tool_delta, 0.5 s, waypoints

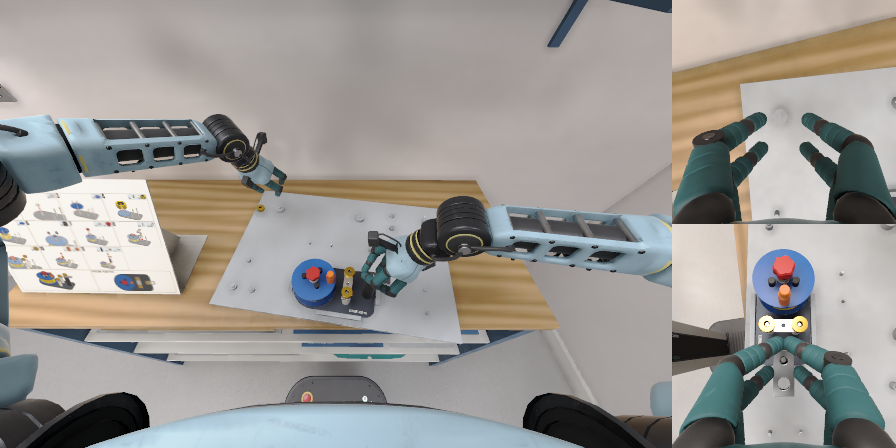R 81 452 217, -46 89 8, 15 -2 99, 0, tips 19 -6 130, 19 7 131, -19 18 131, -19 -19 131. L -188 437 486, 11 91 41, 96 0 -26, 35, tips 18 26 131, 19 -26 131, -19 -26 131, -19 26 131. Base. Head 0 52. Camera 581, 0 78 62, 100 0 0

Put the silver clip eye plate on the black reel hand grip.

R495500510t500502499i500496498m500496499r500505498 L500500500t500500500i500500500m500500500r500501500 B500500500
